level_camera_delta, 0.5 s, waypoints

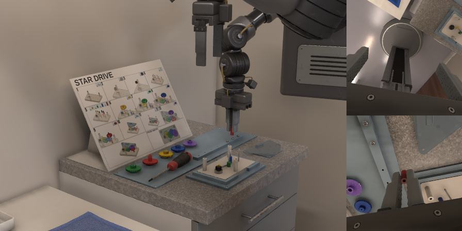R 188 509 1565, 0 100 0, 78 0 -62, 10. L 80 199 1131, 0 100 0, 37 0 93, 110. Camera 593, 0 29 96, 100 0 0

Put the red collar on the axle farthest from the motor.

R502488381500500500490 L500500500
